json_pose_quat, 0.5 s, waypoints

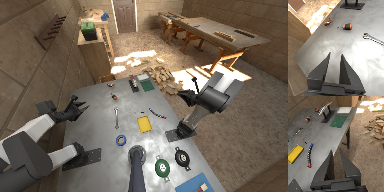R 295 -369 121, 61 56 -56, 64 -77 -7, 22. L 351 271 112, 67 -41 -62, -73 -52 -44, 32. Camera -86 -18 640, 62 -15 -77, -23 -97 0
{"right": {"position": [0.295, -0.369, 0.121], "rotation": [0.189, -0.835, -0.285, -0.431], "gripper": 0.022}, "left": {"position": [0.351, 0.271, 0.112], "rotation": [0.009, -0.757, 0.489, -0.434], "gripper": 0.032}}

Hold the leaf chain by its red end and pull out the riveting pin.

{"right": {"position": [0.273, -0.351, 0.111], "rotation": [0.181, -0.820, -0.366, -0.401]}, "left": {"position": [0.324, 0.181, 0.105], "rotation": [0.040, -0.542, 0.726, -0.421]}}
